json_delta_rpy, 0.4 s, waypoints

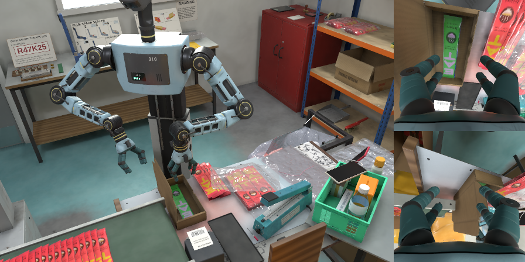R 289 -52 152, 31 48 -82, -84 55 0, 70, tips 19 -43 131, 19 43 131, -19 43 131, -19 -43 131. L 309 179 158, 0 -1 -100, -67 74 0, 71, tips 19 45 132, 19 -42 132, -19 -42 132, -19 42 132. Base. Camera 1362 506 1114, -81 -19 -56, -20 98 -5

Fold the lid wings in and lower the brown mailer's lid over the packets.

{"right": {"position": {"x": -0.4, "y": 0.3, "z": 0.5}, "rotation": {"roll": -0.1, "pitch": 0.0, "yaw": 0.0}, "grip": 0.63, "thumb": {"thumb_x": 0.0, "thumb_y": -0.2, "thumb_z": 0.0}, "index": {"index_x": 0.0, "index_y": 0.6, "index_z": 0.2}, "middle": {"middle_x": 0.0, "middle_y": 0.6, "middle_z": 0.2}, "ring": {"ring_x": 0.0, "ring_y": -0.6, "ring_z": 0.2}}, "left": {"position": {"x": 23.6, "y": 11.9, "z": 62.2}, "rotation": {"roll": -2.3, "pitch": 1.6, "yaw": 22.7}, "grip": 0.98, "thumb": {"thumb_x": 0.0, "thumb_y": 18.0, "thumb_z": -0.4}, "index": {"index_x": 0.0, "index_y": -21.1, "index_z": -0.5}, "middle": {"middle_x": 0.0, "middle_y": -20.1, "middle_z": -0.5}, "ring": {"ring_x": 0.0, "ring_y": 21.1, "ring_z": -0.5}}, "base": {"forward": 0.1, "left": -0.3, "turn_left": 0.0}}
